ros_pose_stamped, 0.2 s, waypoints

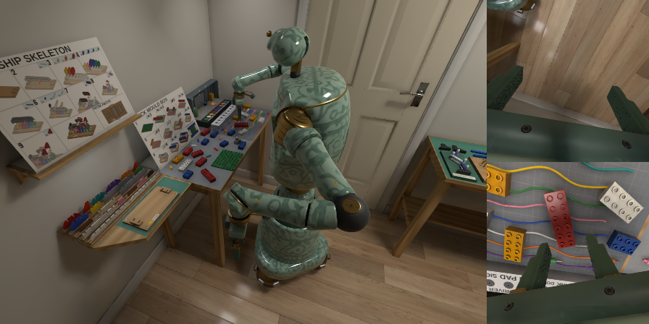R 395 -453 89, 0 0 -100, -22 98 0, 46. L 215 469 84, 0 0 -100, 0 100 0, 110. Base. Camera 121 941 792, 14 -78 -61, -98 -18 0
right_pose: {position: {x: 0.3945, y: -0.4528, z: 0.0890}, orientation: {x: -0.109, y: 0.994, z: 0.001, w: 0.000}}
right_gripper: {position: 0.0460}
left_pose: {position: {x: 0.2154, y: 0.4694, z: 0.0837}, orientation: {x: -0.001, y: -1.000, z: 0.002, w: 0.001}}
left_gripper: {position: 0.1100}
base: {forward: 0.0000, left: 0.0000, turn_left: 0.000}

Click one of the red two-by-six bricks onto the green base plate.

right_pose: {position: {x: 0.3949, y: -0.4547, z: 0.0710}, orientation: {x: -0.108, y: 0.994, z: -0.001, w: 0.002}}
left_pose: {position: {x: 0.2158, y: 0.4692, z: 0.0831}, orientation: {x: 0.000, y: -1.000, z: 0.000, w: 0.000}}
base: {forward: 0.0002, left: 0.0000, turn_left: 0.000}
